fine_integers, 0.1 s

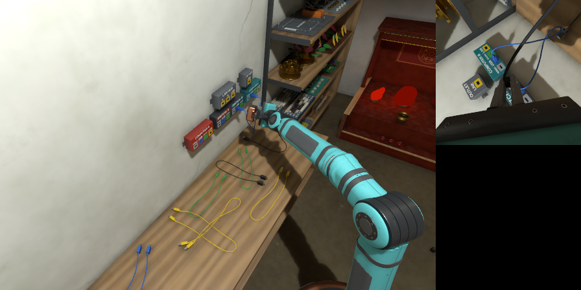R 816 -437 272, 84 -45 -31, -10 44 -89, 11. Camera 213 449 1037, 52 -51 -68, -73 -68 -6
81602,-43710,27219,-7385,19321,-11316,1075

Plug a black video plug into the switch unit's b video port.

82292,-40522,27658,-8125,17951,-13738,0
